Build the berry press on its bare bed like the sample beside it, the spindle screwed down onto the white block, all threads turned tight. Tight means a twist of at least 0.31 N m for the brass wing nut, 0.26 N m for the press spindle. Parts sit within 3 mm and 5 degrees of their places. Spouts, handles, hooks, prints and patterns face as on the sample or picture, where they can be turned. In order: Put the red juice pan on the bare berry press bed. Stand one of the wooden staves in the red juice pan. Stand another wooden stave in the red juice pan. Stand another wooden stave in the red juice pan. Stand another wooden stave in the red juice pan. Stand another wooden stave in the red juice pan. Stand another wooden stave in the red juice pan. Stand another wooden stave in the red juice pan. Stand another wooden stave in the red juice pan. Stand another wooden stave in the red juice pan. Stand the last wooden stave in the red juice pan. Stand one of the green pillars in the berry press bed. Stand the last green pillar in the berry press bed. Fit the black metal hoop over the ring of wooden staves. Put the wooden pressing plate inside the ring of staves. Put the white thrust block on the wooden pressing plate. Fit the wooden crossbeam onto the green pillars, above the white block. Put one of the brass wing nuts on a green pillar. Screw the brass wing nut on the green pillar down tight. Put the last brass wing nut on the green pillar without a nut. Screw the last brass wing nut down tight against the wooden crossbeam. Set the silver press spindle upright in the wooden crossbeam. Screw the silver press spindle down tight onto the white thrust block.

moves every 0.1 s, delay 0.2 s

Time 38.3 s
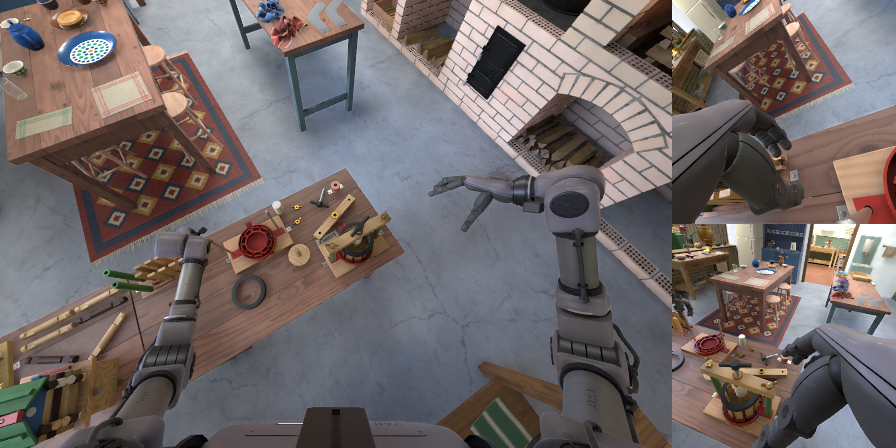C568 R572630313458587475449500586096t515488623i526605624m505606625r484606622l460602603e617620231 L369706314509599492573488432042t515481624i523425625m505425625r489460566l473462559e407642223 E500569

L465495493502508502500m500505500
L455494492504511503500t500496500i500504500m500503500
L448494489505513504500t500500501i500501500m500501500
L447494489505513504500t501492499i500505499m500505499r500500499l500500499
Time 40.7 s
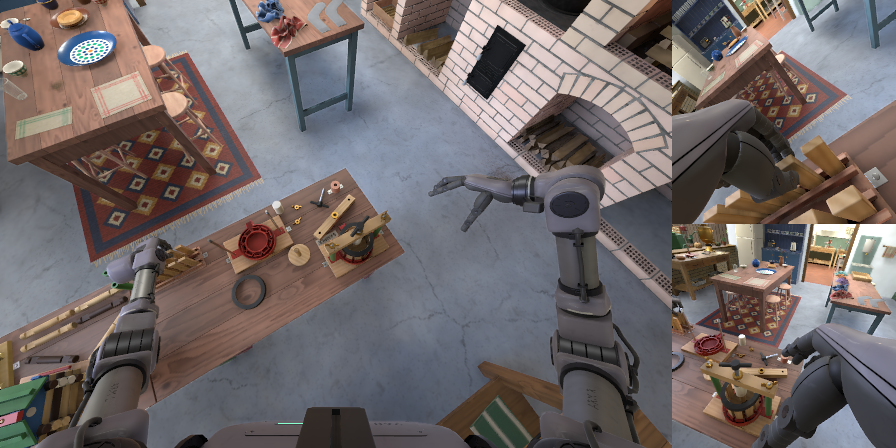C568 R572630313458587475449500586096t515488623i526605624m505606625r484606622l460602603e617620231 L333717307500600500549501413010t515467624i521442625m505442625r489460566l473462560e392631231 E500569

L500499499t500492498i500503499m500502499r500500499l500500499
L500491499t501484495i499507497m500506497r500500497l500500497
L500479500t503479492i499510496m500509495
L499463500500501500500r500500497l500500497
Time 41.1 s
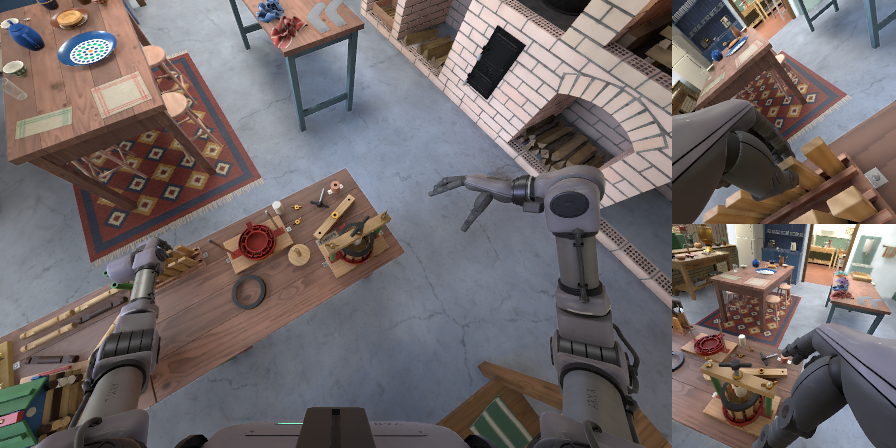C568 R572630313458587475449500586096t515488623i526605624m505606625r484606622l460602603e617620231 L333716307500600500549500413008t515466624i521443626m505443626r489460566l473462559e391632229 E500569

L499451500500503500500t503480493i499511496m500510495r500500497l500500498
L499442500500504500500t502481493l500500498
L500439500500504499500r500500497l500500498
L504442499500504499500
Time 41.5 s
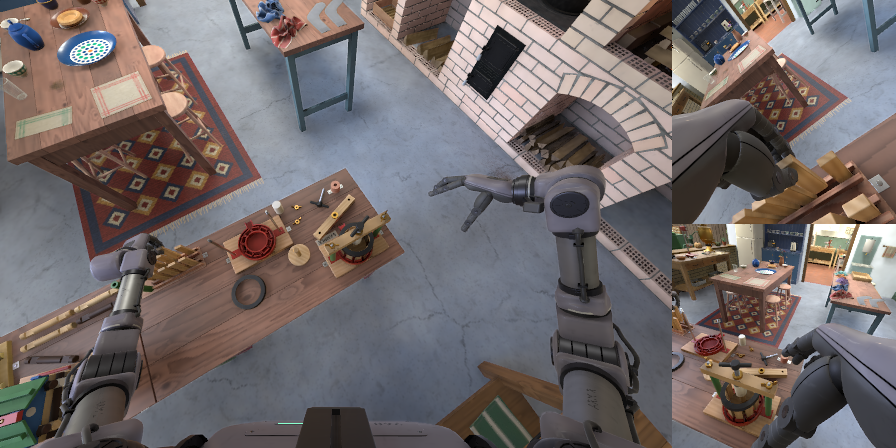C568 R572630313458587475449500586096t515488623i526605624m505606625r484606622l460602603e617620231 L333699307499600500547501412006t515464624i521443626m505444625r489460562l473462556e381625216 E500569

L510447497500504499500r500499497l500499498
L519461494500503499500
L529475491499503499500
L541492488499503499500t503481493r500499498l500499498
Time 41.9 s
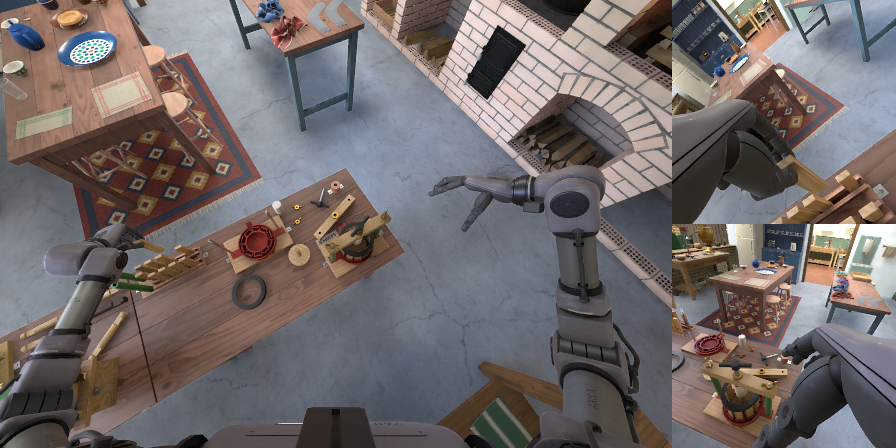C568 R572630313458587475449500586096t515488623i526605624m505606625r484606622l460602603e617620231 L336675306499600501542501409006t515464624i521443626m505444625r489460558l473462553e367606205 E500569

L550504485500504499500
L555513483500504499500
L558517482500504499500r500498499l500499499
L559519483500504499500
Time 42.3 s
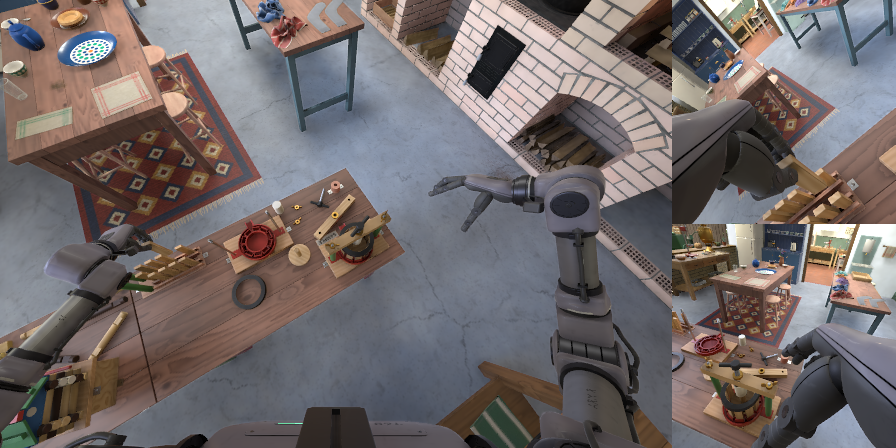C568 R572630313458587475449500586096t515488623i526605624m505606625r484606622l460602603e617620231 L354673300499600500538500407006t515464624i521443626m505444625r488458556l472461551e364600198 E500569

L560519485500505499500
L560519493500505499500
L559519501500504500500
L557519513500504500500
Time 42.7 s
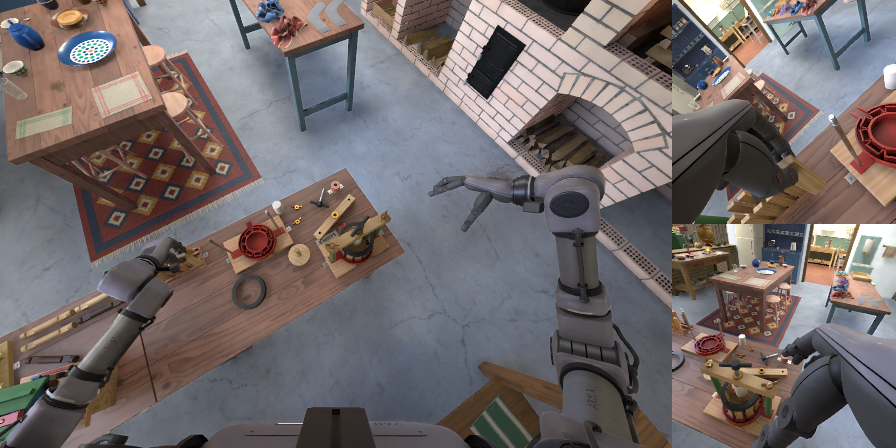C568 R572630313458587475449500586096t515488623i526605624m505606625r484606622l460602603e617620231 L380680293500600500532500405006t515464624i521443626m505444625r488457555l472460551e383624188 E500569

L554518524499504499500
L547518531499504499500
L539521531500504500500
L528527523500503500500
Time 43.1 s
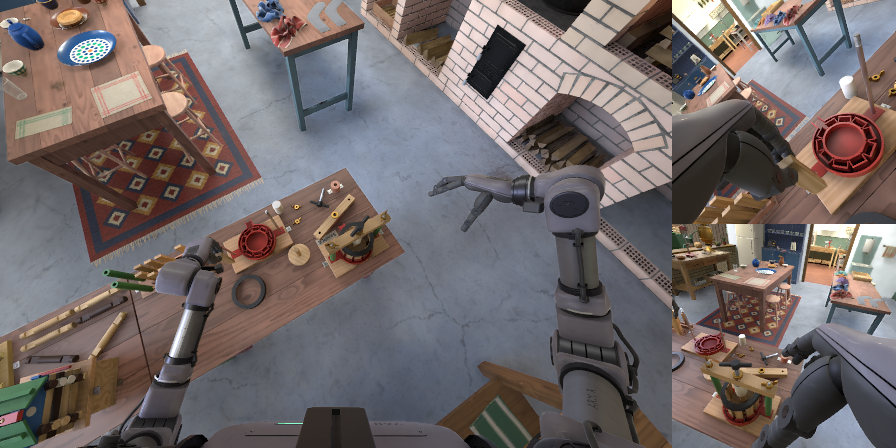C568 R572630313458587475449500586096t515488623i526605624m505606625r484606622l460602603e617620231 L404688301500600500526500404006t515464624i521443626m505444625r488457555l472460551e418647198 E500569

L518531515500502500500
L507527506
L502520502501501500500
L500510500
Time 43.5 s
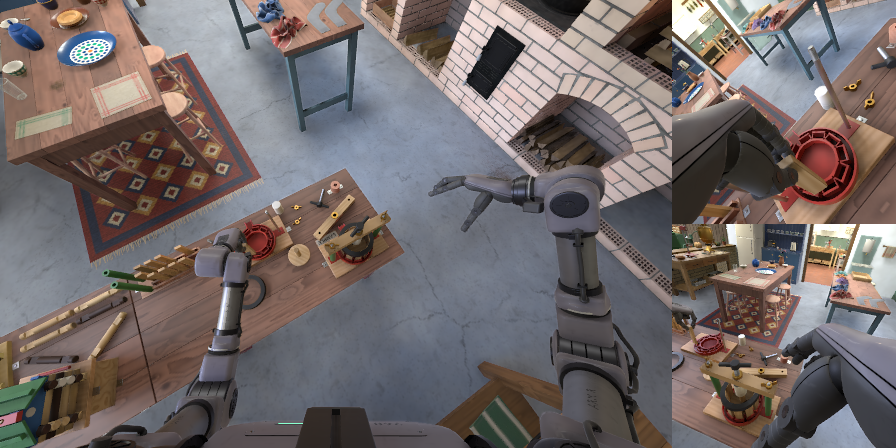C568 R572630313458587475449500586096t515488623i526605624m505606625r484606622l460602603e617620231 L415700309500600499522499403006t515464624i521443626m505444625r488457555l472460551e432651206 E500569

hold
hold
hold
L500501499501501500500
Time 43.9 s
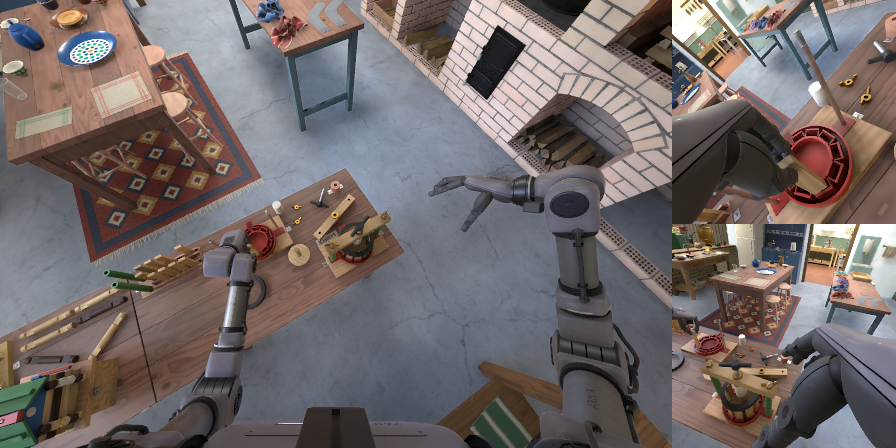C568 R572630313458587475449500586096t515488623i526605624m505606625r484606622l460602603e617620231 L415704310500600500522500402006t515464624i521443626m505444625r488457555l472460551e432651206 E500569

L500502499503503500500
L500502499503504500500
L500503500
L500504501
L501505500
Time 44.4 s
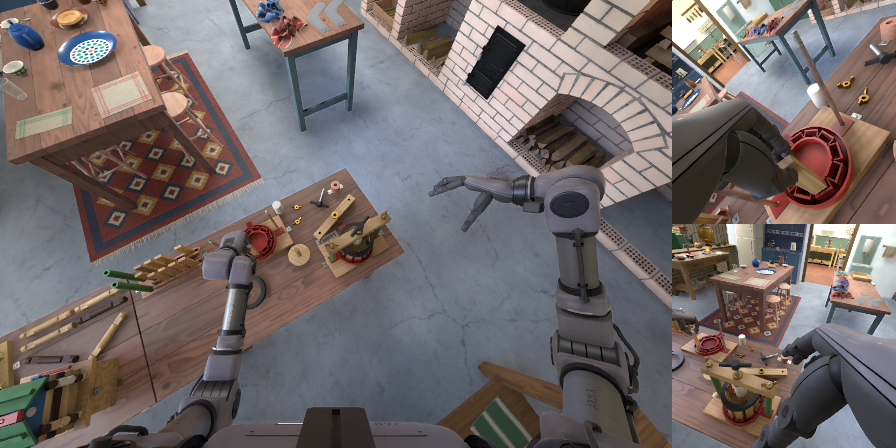C568 R572630313458587475449500586096t515488623i526605624m505606625r484606622l460602603e617620231 L415705309500600503518503402006t515464624i521443626m505444625r488457555l472460551e431651204 E500569

L500505500
L500505500
L500505500
L500506500
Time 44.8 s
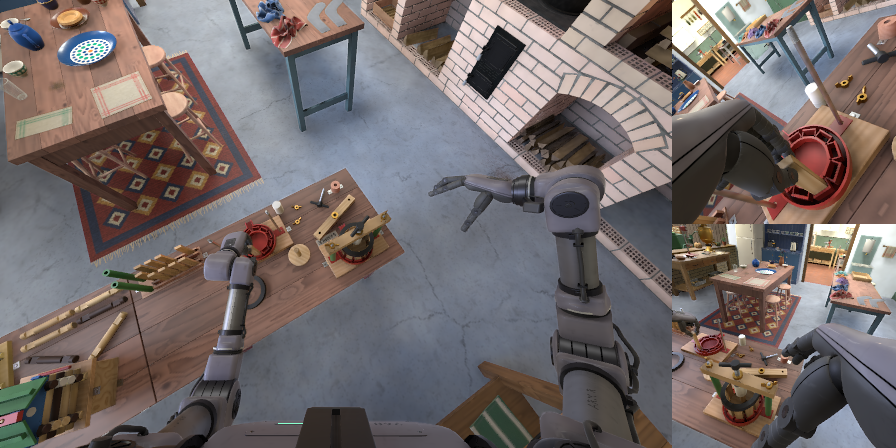C568 R572630313458587475449500586096t515488623i526605624m505606625r484606622l460602603e617620231 L415707309500600503518503402006t515464624i521443626m505444625r488457555l472460551e432651205 E500569

L500506500
L500505500
L500505500
L500505500
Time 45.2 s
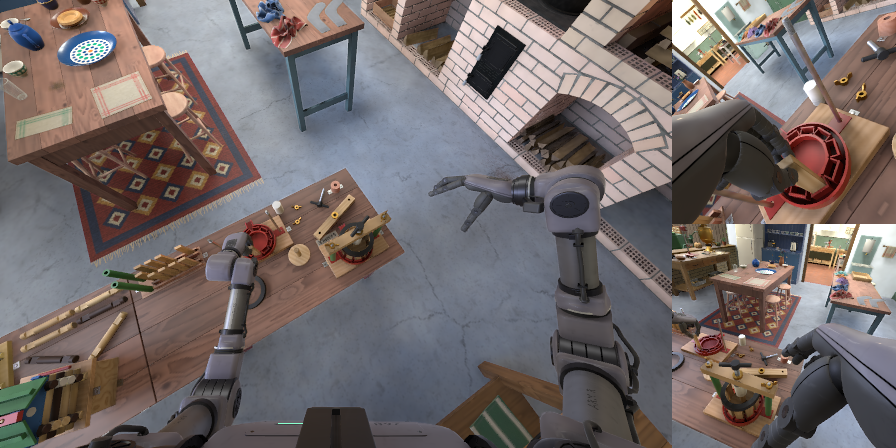C568 R572630313458587475449500586096t515488623i526605624m505606625r484606622l460602603e617620231 L415710310500600503518503402006t515464624i521443626m505444625r488457555l472460551e432651205 E500569

Li499512495m500509496
hold
hold
Lt501487496i499508497m500506497
